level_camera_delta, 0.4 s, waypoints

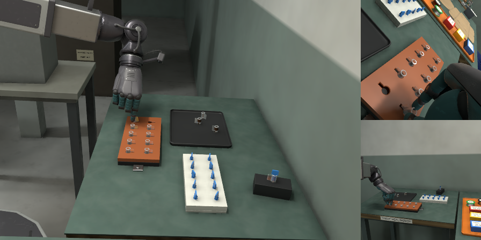R -111 455 880, -11 99 2, 12 4 -99, 0, tips 23 36 122, 21 58 122, 6 29 74, -8 26 66, -19 29 67. Base. Camera 495, 3 46 89, 100 -7 0

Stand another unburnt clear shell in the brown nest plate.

R503502500500500507501t500507498i500496499m500500500r499500502l502500498 B500500500
